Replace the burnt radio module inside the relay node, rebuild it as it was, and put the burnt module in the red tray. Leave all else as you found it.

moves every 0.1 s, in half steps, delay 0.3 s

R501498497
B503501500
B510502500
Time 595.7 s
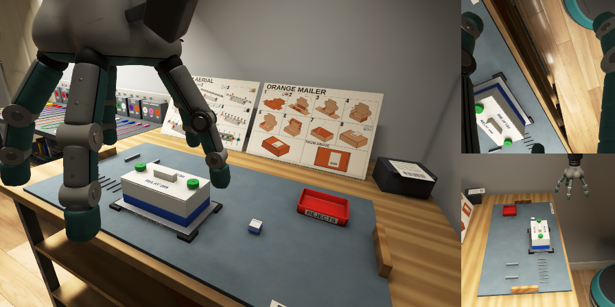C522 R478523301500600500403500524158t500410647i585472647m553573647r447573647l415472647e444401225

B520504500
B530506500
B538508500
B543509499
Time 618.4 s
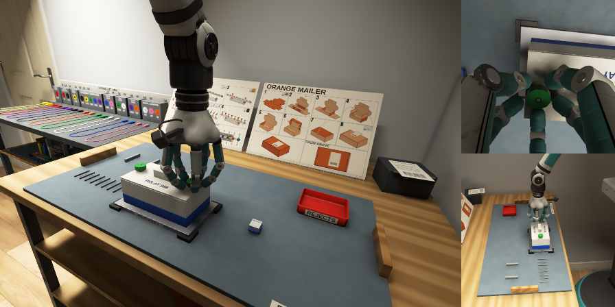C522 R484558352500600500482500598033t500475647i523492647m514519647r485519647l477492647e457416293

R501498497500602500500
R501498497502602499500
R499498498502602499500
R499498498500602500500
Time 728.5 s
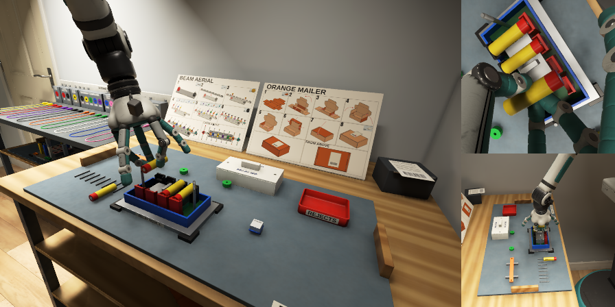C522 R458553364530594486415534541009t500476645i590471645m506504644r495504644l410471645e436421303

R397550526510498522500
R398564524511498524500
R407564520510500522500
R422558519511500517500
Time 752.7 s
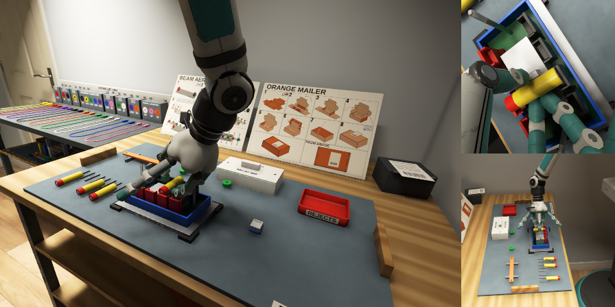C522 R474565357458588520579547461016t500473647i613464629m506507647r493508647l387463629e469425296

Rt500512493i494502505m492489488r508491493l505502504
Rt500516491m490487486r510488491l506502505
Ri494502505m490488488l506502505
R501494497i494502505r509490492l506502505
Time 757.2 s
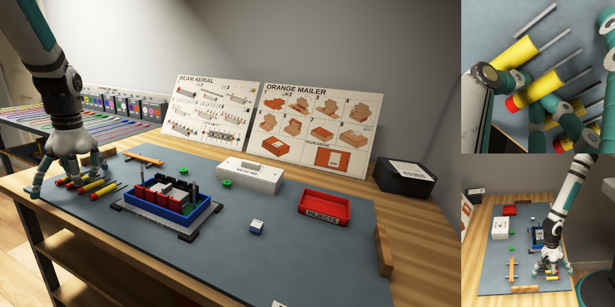C522 R406578378500600500590500456016t500473646i589471645m507507647r492508645l411471645e419437314

R509456495t500502501i513496492m504507500l484495489
R524460491i512496491l489496491
R544462486t500502500i510497493l496498496
R571458477t500502500i507498494l496498497
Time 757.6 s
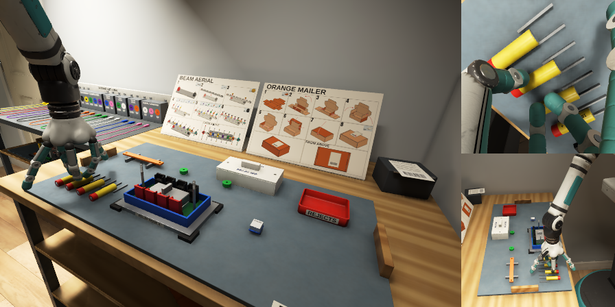C522 R407570378500600500590500456024t500472646i598468640m510512647r490513646l399468639e420432311

R589450470t500503500m500501500l496499496
R603446467t500503500
R607444466t500503500i502499498l497499497
R609450465
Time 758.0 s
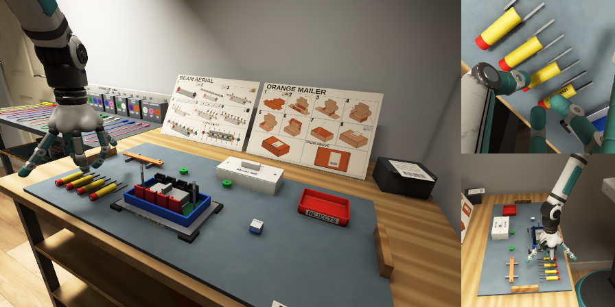C522 R416562375500600500590500456030t500474647i611464631m513517647r488517646l391465633e425425306

R609458467t500502500
R609478467t500501500i501500499
R605500467
R590530472
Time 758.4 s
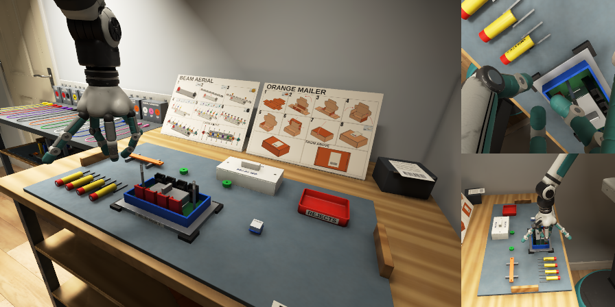C522 R439551368499600500590501456027t500478647i612463630m513518647r488517646l388464629e436415297

R572552477
R547552484501500497500
R526540490
R511534494
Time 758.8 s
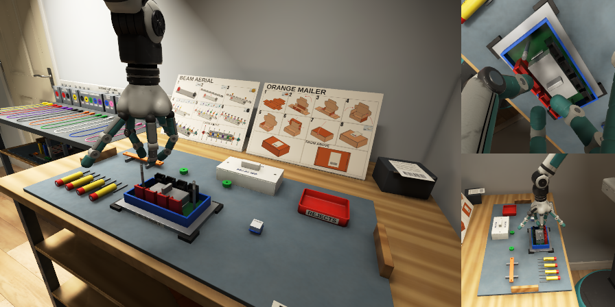C522 R461551362499600500590501456027t500478647i611464631m513518647r488517646l387463629e446414294

R503532497
R499526498
R499520498
R501514497
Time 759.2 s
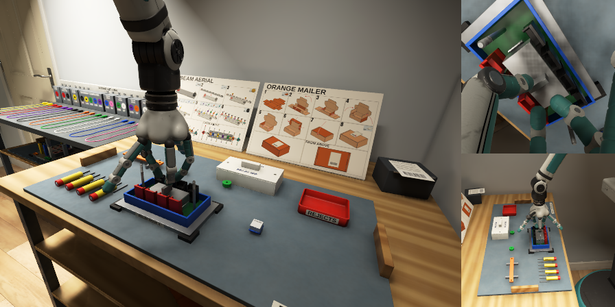C522 R468561360500600500590500456027t500478647i611464631m513518647r488517646l387463629e450419298

R501508497
hold
hold
Rt500502500m498498500r501499500
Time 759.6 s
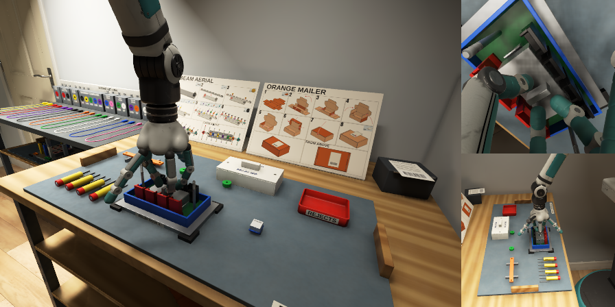C522 R468566360500600500590500456027t500478647i611464631m513518647r488517646l387463629e451422301

R502500499t500505500m496495500r503496500
Rt500505500
Rt500505500m496495499r503496500
Rt500505500m496495499r503496500
Rt500505500m497495500r503496500
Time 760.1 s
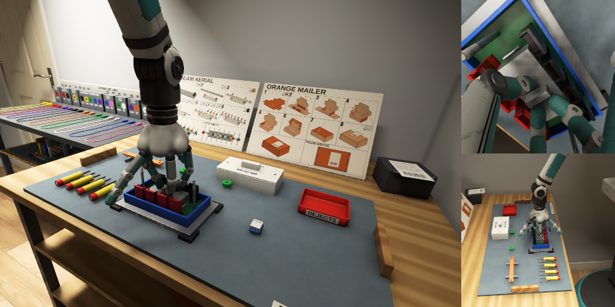C522 R468567360500600500590500456021t500482647i611464631m511515647r489515647l387463629e451422301

Rt500505500m497496500r503496500
Rt500505500r503496500
Rt500500499m500500499r504495499
Rt500509494i501500499m494492495r505493495l501500501
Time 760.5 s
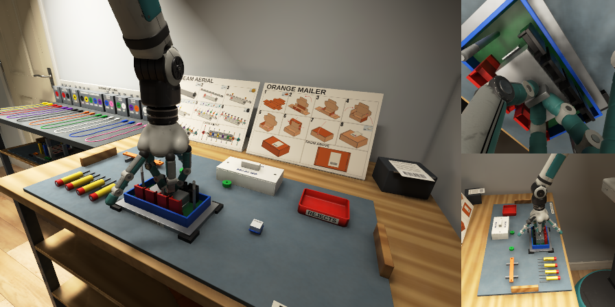C522 R468567360500600500590500456009t500488647i611464631m507510647r492511647l387463629e451422302

Rt500526481i499500501m485479483r514481483l504501504
Rt500537466i496501503m478470470r520472470l506502505
Rt500539461i494502505m477469466r522470466l506502505
R501494497t500538462i494502505r521470467l506502505
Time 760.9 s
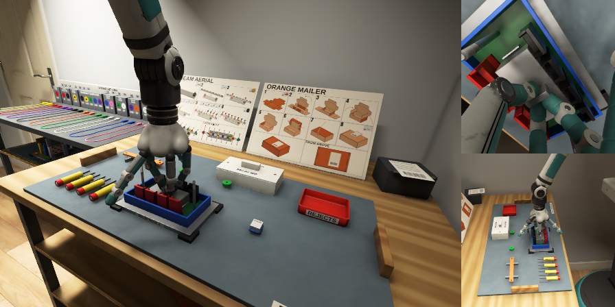C522 R468567360500600500590500456006t500489646i611464631m507509647r494509647l388463629e451422301

R501490497t500538463i494502505l506502505
R501488497i494502505l506502505
R501486497i496501503l506502504
R501484497
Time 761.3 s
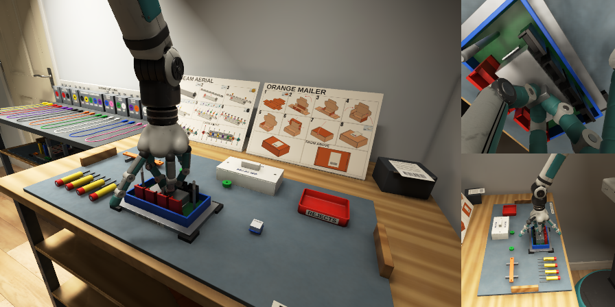C522 R468567360500600500590500456003t500491645i605466636m505508646r494508646l395466636e451422302

R501490497
R501488497m479469466l504502502
R501484497l505502503
R501474497l505502503
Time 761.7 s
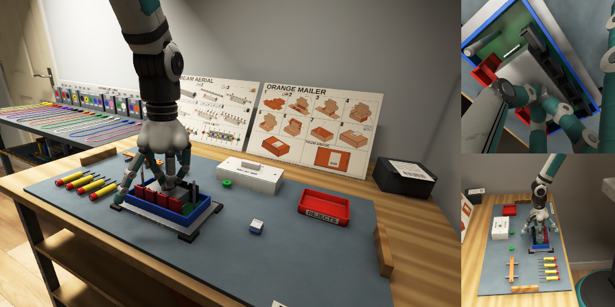C522 R468565360500600500590500456003t500491645i600467640m505508646r494508646l402468641e451421300

R501462497l505501502
R501450497
R500444500l503501501
R501456508
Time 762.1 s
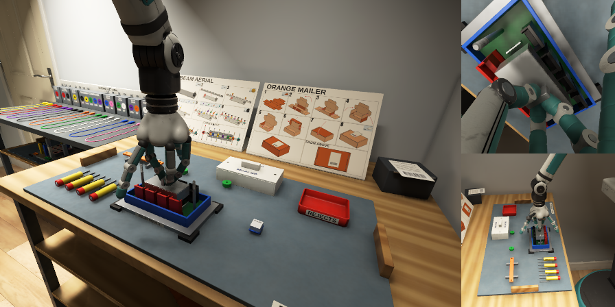C522 R468560360500600500590500456003t500491645i600467640m505508646r494508646l407470643e450419299

R504474522
R509488546
R512496570
R513502591
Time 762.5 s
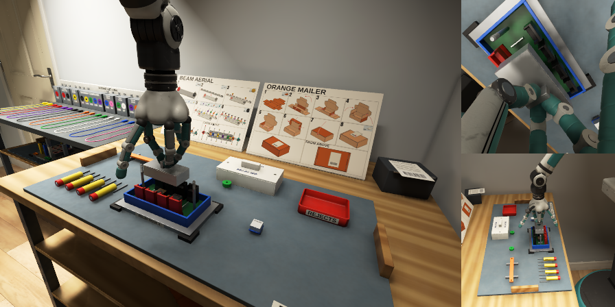C522 R468551361500600500590500456003t500491645i600467640m505508646r494508646l410471645e449414293

R514508606
R515518614
R515528614
R514538606
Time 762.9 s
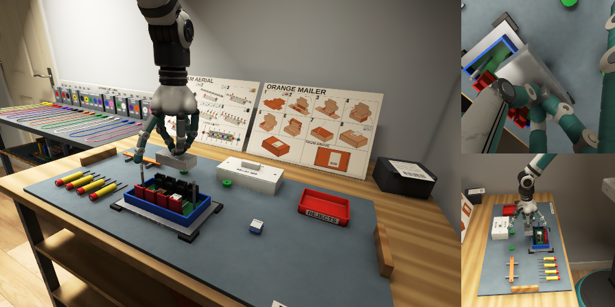C522 R471550379500600500590500456003t500491645i600467640m505508646r494508646l410471645e450421301

R513544596
R511544573
R508540548
R505534526
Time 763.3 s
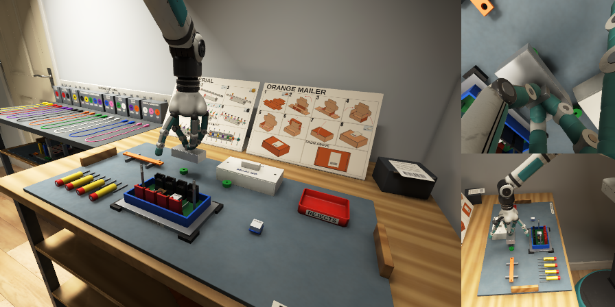C522 R474558403500600499590500456003t500491645i600467640m505508646r494508646l410471645e452441316

R504528509
R502524499
R501518497t500537464m479468466r520470467
R501512497
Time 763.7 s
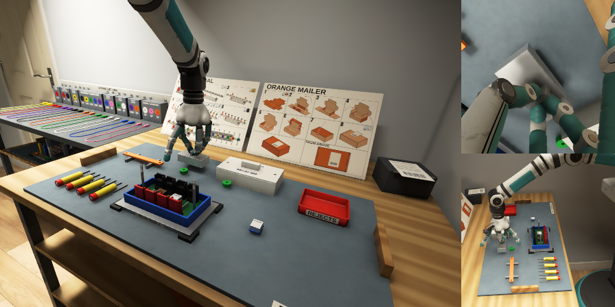C522 R475567413500600500590500456003t500491645i600467640m505508646r494508646l410471645e453459323

R501506497
R501502497
hold
hold
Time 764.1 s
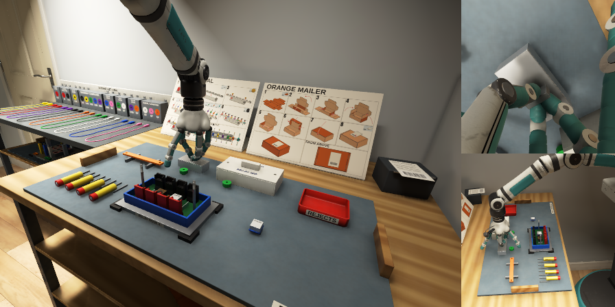C522 R475571413500600500590500456003t500491645i600467640m505508646r494508646l410471645e453463324

hold
hold
hold
R503496497
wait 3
R501498497t500521485m488481485r511482486
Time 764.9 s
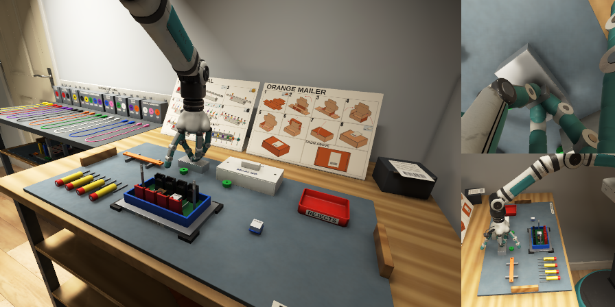C522 R475571413500600500590500456003t500491645i600467640m505508646r494508646l410471645e453463324

R501500497t500501500m500499500r500499500
Rt500499500m500501500r500501500
hold
Rt500500499m500500499r500500499
Rm500500499r500500499
R501492497t500496499i501500499m502503499r498503499l499500499
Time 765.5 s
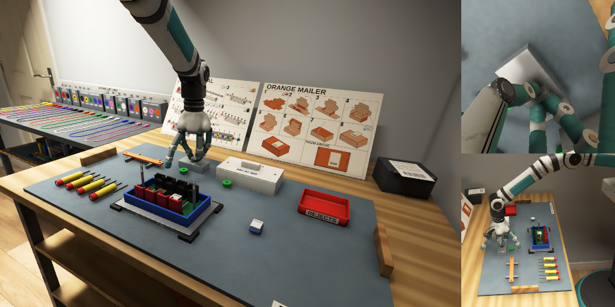C522 R475571413500600500590500456007t500488647i600467640m506509647r493509647l410471645e454463324

R501484497t500491500i506498495m505507500r496506500l489496494
R501470497t500487500i505498496m507509500r494509500l487496492
R500460496t500488501i512496490m508510501r493510501l484495489
R499458492t500491500m507509500r493509500l487496490
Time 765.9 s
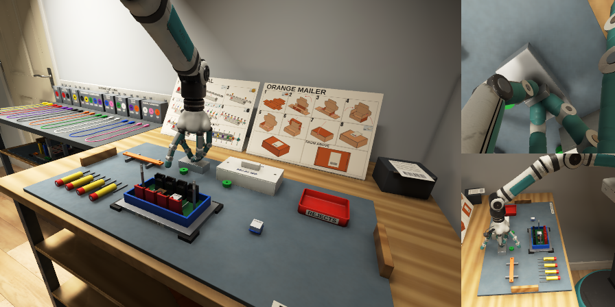C522 R475570413500600500590500456012t500486646i599467640m508511646r492511646l410471644e454463324

R498462484t500495500i508498493l490497493
R495462464502498499500i504499497l494498496
R491458442501496497500i504499497
R484450418503494497500l500500499
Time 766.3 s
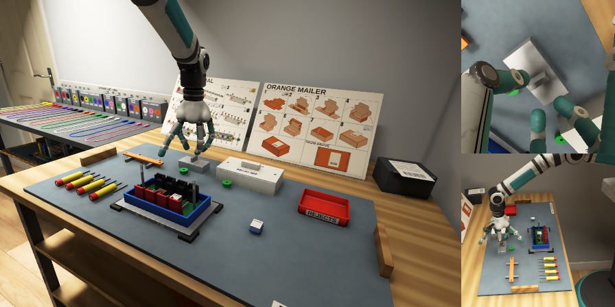C522 R475563413500600500590500456039t500471646i607465634m516522646r484522646l392465633e453457323

R481448405503494497500i504499496
R481456394503494497500l498499498
R480472386502492495500
R479498384502492495500i504499496
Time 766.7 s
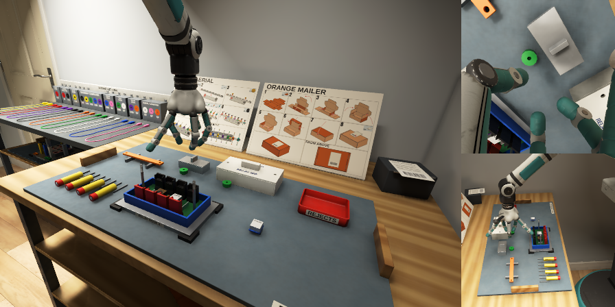C522 R472553399502600503591499459043t500470646i610464632m518524646r482524646l389464631e451439315

R479522388503492497500i503499497l499500499
R483532406501494497500
R488530428501496497500i504499496
R493528453
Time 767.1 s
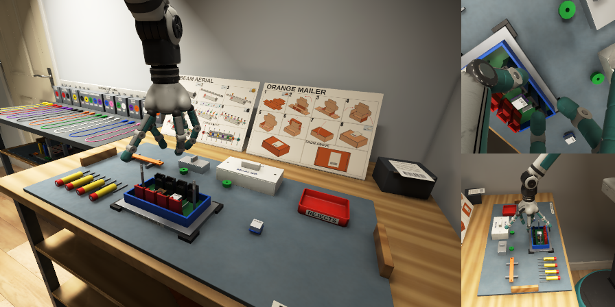C522 R468550375506600506593497464044t500470646i610464632m518524646r482524646l387463629e447419299

R497526475
R500524489
R500520496
R501514497
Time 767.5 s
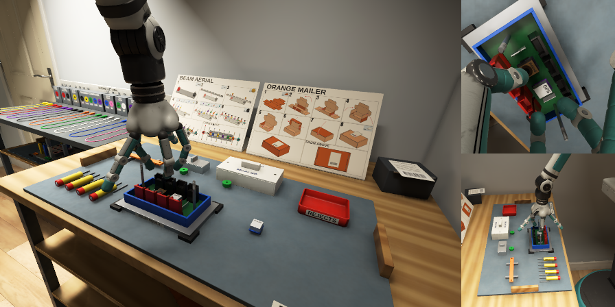C522 R465557361507599508594496467044t500470646i611464631m518524646r482524646l387464629e446414294

R501508497
R501504497
hold
hold
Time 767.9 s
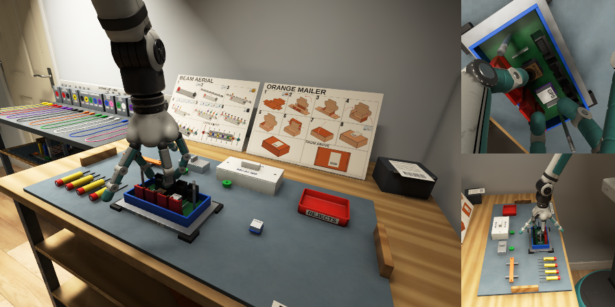C522 R465561361507599507594496467044t500470646i611464631m518524646r482524646l387464629e447417297

Rt500499500i505498494m496495500r504495500l501500500
Rm493491501r507491501
Rm493491501r507491501
Ri505498494m494491500r507491500
Rm496494499r505493499
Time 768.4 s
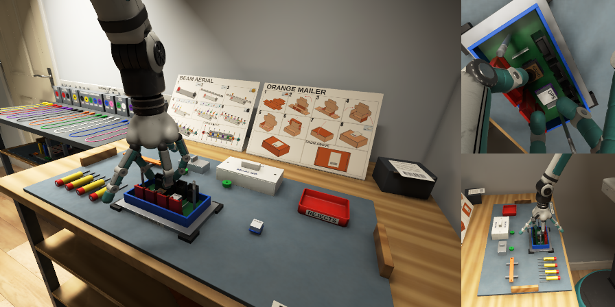C522 R465561361507599507594496467040t500470646i612464630m516522647r484522646l388464630e447417297

hold
hold
hold
hold
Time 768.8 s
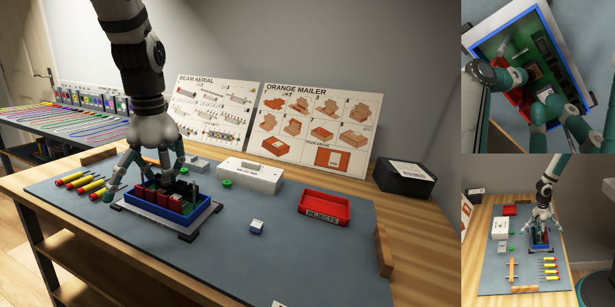C522 R465561361507599507594496467024t500469646i613463629m509513647r491512647l388464630e447417297

R501510497
R500520500
R500528500
R501530497
R500528496
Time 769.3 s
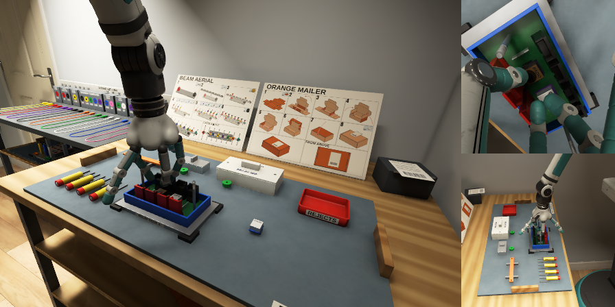C522 R465563361507599507594496467023t500469646i613463629m509512647r492510646l388464629e447417298

R501524497
R501518497
R502510499
Rm500499500
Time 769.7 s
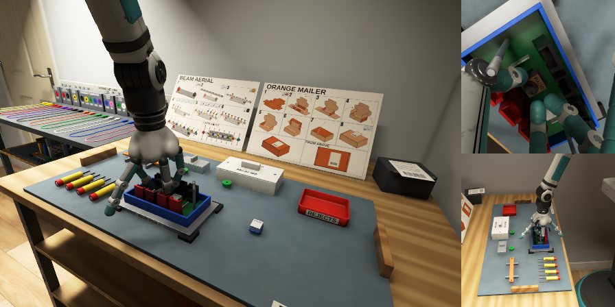C522 R465570361507599507594496467023t500469646i613463629m509512647r492510646l388464629e448421302

R501502497r500500501
hold
Rm501498500r500501502
Rt500501500i500501500m499498500r501499500l499500500
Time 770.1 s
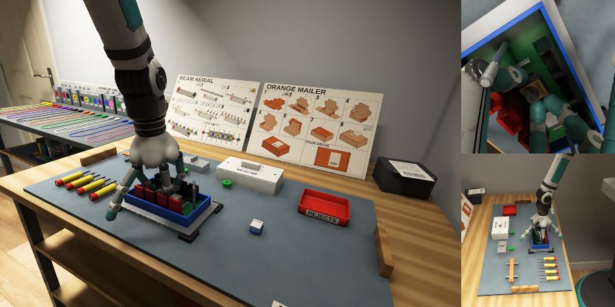C522 R465572361507599507594496467022t500469646i613463629m508512647r493509646l388464629e448423303

Rt500504500m497496500r503497500
Ri501500499m497495500r504495502
Rt500505500m496495499r504495502
Rt500499500m495493501r503497500
Rt500509496i502499498m493491495r508490492l501500501
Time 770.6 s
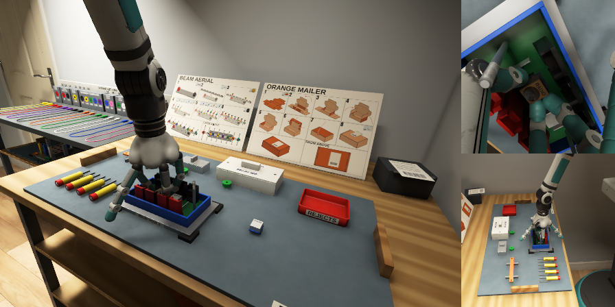C522 R465572361507599507594496467019t500471646i610465632m507510647r494508647l387463629e448423303

Rt500526485i500499500m484480480r518477479l504501503
Rt500539472i497501502m477471464r525468464l506502505
Rt500539470i494502505m477471464r525468463l506502505
R499494498t500534476i494502505m480474472r522472470l506502505
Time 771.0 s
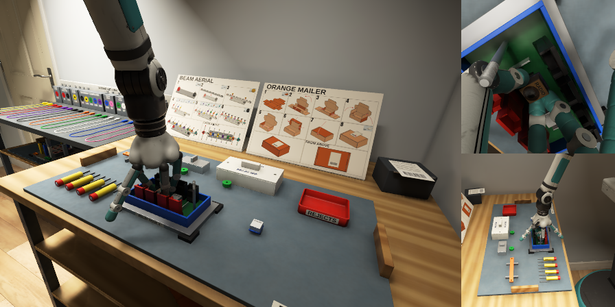C522 R465572361507599507594496467015t500472647i610465632m506507650r494506650l387464629e448423303

R501492497t500535475i494502505m480474471r522471468l506502505
R502490499t500538471i494502504m478471466r524468463l506502504
R502486499t500539470i496501503m477470464r525466461l506502504
R502490499t500538471l506502504
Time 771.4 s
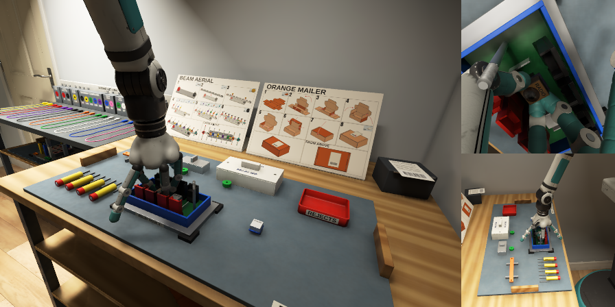C522 R465572361507599507594496466011t500474645i605466636m506506647r496505649l394466635e448423304

R501492497t500534476i496501502m477472468r521468466l507502504
R501492497t500529481i498501501m479476474r518471472l507502504
R501490497t500528483m480477476r518472474
R501486497i497501502l504501502
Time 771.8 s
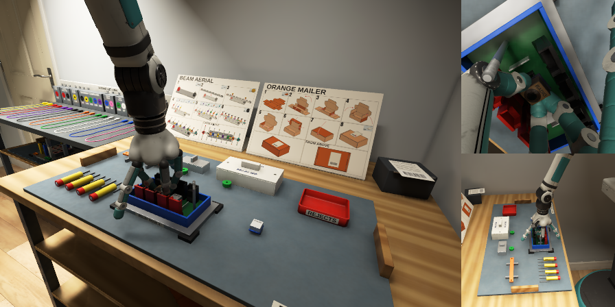C522 R465570361507599507594496467011t500475644i600467640m507506647r497506648l402468640e448422303

R501484497
R501474497
R501462497i499500500l502501501
R501448497
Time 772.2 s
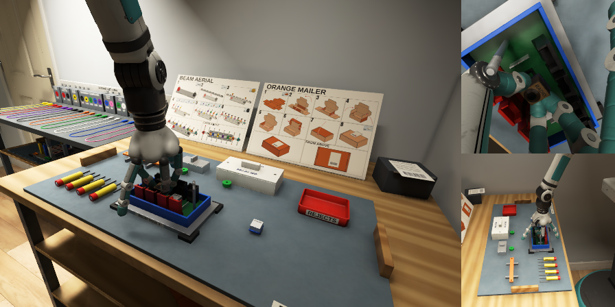C522 R465568361507599508594496467012t500475645i597469641m507507647r496506648l408470644e448421301

R503444497
R510454498i498501501
R521470499
R545482500
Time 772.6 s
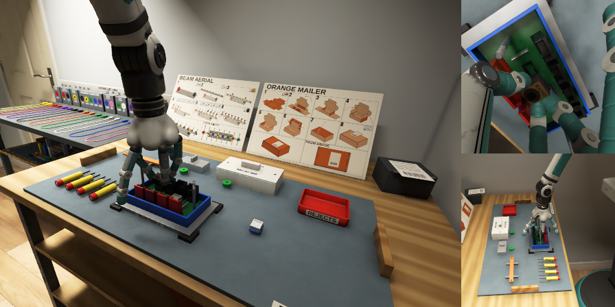C522 R465561361507599508594496467012t500475645i594469643m507507647r496506648l410471645e447417297

R570490499i498501501m480478477
R595496498
R613500500500498500500
R621504499i498500501r518471473
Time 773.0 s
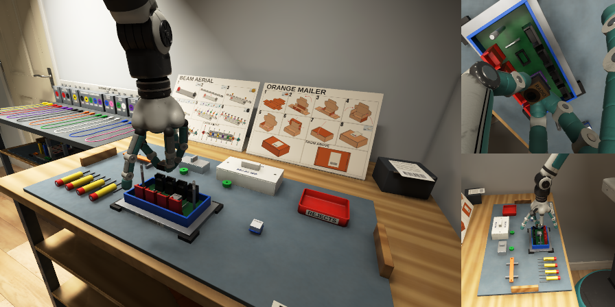C522 R470553361507599508594496467012t500475645i592470644m507507647r496506648l411471645e448414293

R623506498t500530481m479476475r519470471
R624506500t501528483m480478477r518471473
R624506500t501532479m478475473r520469468
R624508500t501528483m480478477r518471473
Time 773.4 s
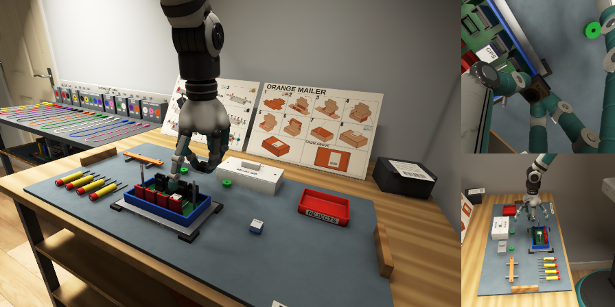C522 R494554361506600507594496467012t500475645i591471645m507507647r496505649l411471645e459417293

R621508499t501532479m478475473r520469468
R621508499t501530481m479477475r519470470
R622508501501498497500t501530481l501500500
R618510500t501528483m480478477r518471472
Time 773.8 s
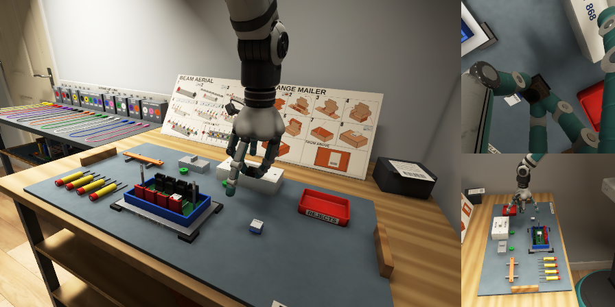C522 R521555362506600507595497467011t500475645i590471645m507507647r496505648l411471645e472426295

R611510499t501528483
R592510499t501528483
R568510500t501528483l499500500
R539508500t501532479m478476473r520468467
